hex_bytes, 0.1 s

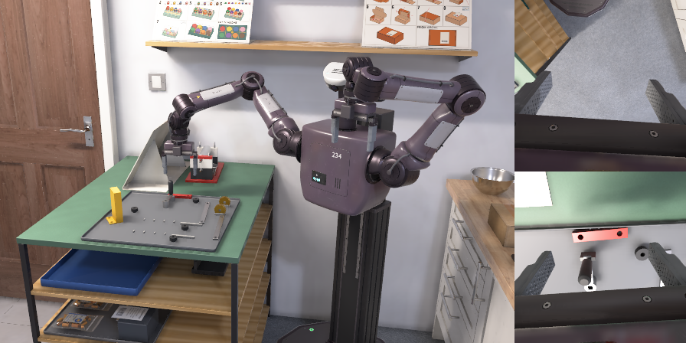R -297 666 1920, 0 100 -1, 99 0 -11, 110. L 278 393 1404, 0 100 -1, 71 0 -70, 110. Base. Camera 779, 1 33 95, 100 -2 0

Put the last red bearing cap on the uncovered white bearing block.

7D87F68017FD80A8000007D081580D80480A80000081080B804
